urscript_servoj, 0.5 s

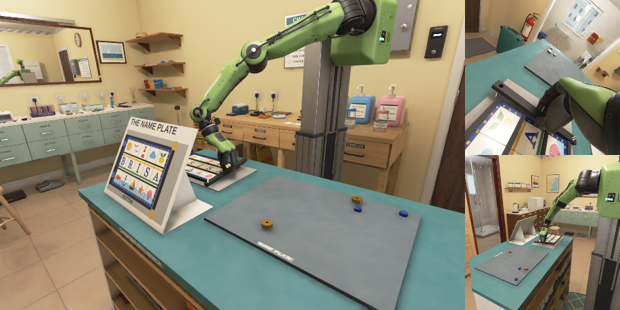R joints -61 52 34 68 39, -67 -594 35, 2 1 -100, 96 28 2, 11, tips 15 34 124, 24 59 125, 5 60 125, -10 43 56. Torso joints 880. Base. Camera 652 -1024 367, -80 51 -32, 54 84 -3
servoj([-1.0624, 0.9117, 0.5973, 1.1900, 0.6767])
rq_move(227)
set_thumb([0.015, 0.034, 0.124])
set_index([0.024, 0.059, 0.125])
set_middle([0.005, 0.060, 0.125])
set_ring([-0.010, 0.043, 0.056])
set_torso([0.880])
set_base([0.000, 0.000, 0.0000])

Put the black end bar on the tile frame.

servoj([-1.0626, 0.9051, 0.5985, 1.1902, 0.6606])
rq_move(255)
set_thumb([0.019, 0.055, 0.116])
set_index([0.022, 0.049, 0.121])
set_middle([0.006, 0.049, 0.120])
set_base([0.000, 0.000, 0.0001])
